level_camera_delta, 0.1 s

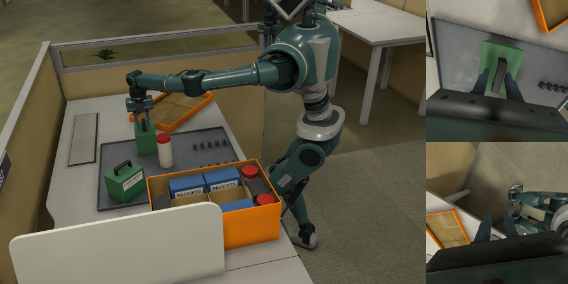R 249 630 1847, -1 100 1, 89 1 -47, 26. L -338 813 1466, 0 100 2, 98 -1 21, 35. Base. Camera 949, -2 53 85, 100 4 0

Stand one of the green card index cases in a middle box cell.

R500500500 L500504500500500500500 B500500500
